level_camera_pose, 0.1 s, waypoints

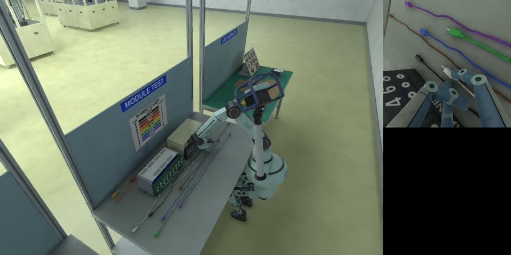R 106 1321 1444, 34 80 50, -43 61 -67, 26, tips 0 28 102, 15 9 147, -15 9 147. Base. Camera 1350, -1 61 79, 100 1 0
R527830611534580550457561433026t500500500i500500500m500500500 B500500500

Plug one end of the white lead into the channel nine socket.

R527832612534580550456560433026
